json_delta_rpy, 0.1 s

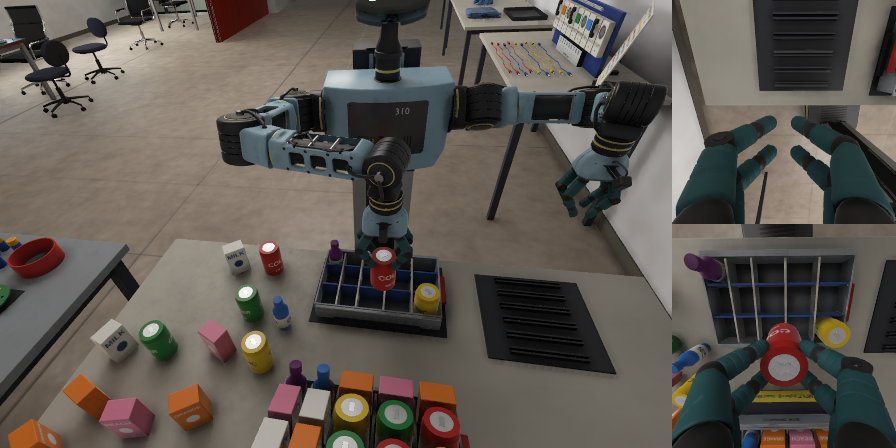R 454 -8 191, -1 1 -100, 9 100 1, 28, tips 19 -22 130, 19 23 131, -19 23 131, -19 -23 131. L 332 403 230, 0 0 -100, -10 -100 0, 14, tips 18 15 131, 19 -15 131, -19 -16 131, -19 15 131. Base. Camera 937 -33 703, -75 -11 -66, -9 99 -6

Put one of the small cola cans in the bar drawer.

{"right": {"position": {"x": 1.2, "y": 6.3, "z": 0.4}, "grip": 0.12, "index": {"index_x": 1.0, "index_y": -0.6, "index_z": 0.3}, "middle": {"middle_x": 1.0, "middle_y": 0.2, "middle_z": 0.3}, "ring": {"ring_x": 1.0, "ring_y": -0.1, "ring_z": -0.6}}}
